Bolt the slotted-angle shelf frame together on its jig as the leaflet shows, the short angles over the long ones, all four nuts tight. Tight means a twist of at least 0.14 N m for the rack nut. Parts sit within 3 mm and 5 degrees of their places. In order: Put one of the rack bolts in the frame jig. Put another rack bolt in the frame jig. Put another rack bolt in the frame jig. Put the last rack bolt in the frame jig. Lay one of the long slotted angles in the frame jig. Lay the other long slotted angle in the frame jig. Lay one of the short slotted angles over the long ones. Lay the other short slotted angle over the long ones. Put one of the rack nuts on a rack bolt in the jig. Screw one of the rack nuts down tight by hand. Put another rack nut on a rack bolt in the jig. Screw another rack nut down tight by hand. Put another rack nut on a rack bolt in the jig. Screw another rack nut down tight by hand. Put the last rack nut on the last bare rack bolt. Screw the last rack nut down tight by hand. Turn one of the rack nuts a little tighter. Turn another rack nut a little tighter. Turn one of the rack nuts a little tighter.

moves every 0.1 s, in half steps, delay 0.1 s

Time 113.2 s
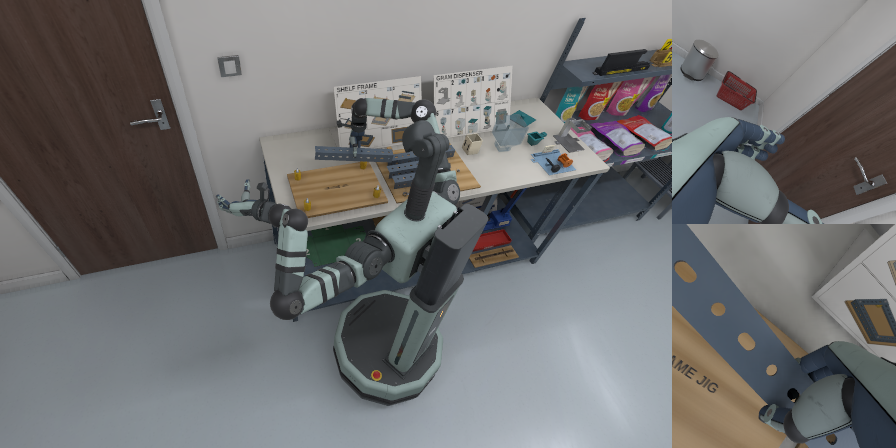C550 R531783578505575434494566575006t512527604i519544604m504547605r490544601e588714557 L431726469462505592586466537081t513510603i518411604m503411605r489410602e476748386

hold
R504496500
hold
R504496500
R506496501
Rt504531485m500492497
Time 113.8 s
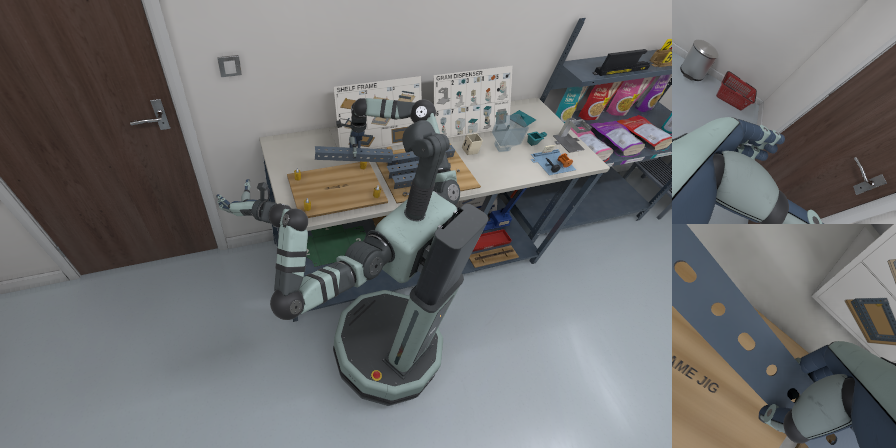C550 R532783579504576435494566575006t512527604i519544604m504547605r490544601e588714557 L431726469462505592586466537081t513510603i518411604m503411605r489410602e476748386

hold
hold
B499501501
B493505511
B483512528
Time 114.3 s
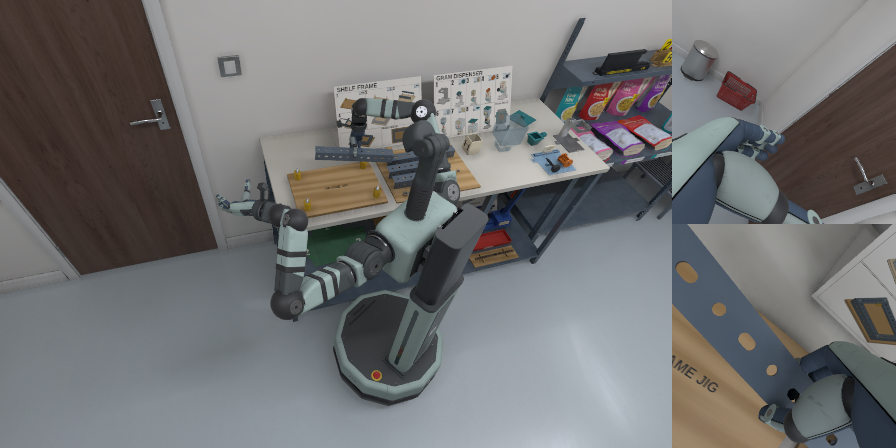C550 R532783578505575434494566575006t512527604i518544604m503547605r490543601e588714557 L431726469462505592586466537081t513510603i518411604m503411605r489410602e476748385

B472519545
B466523553
B466523552
B474519541
B486510522
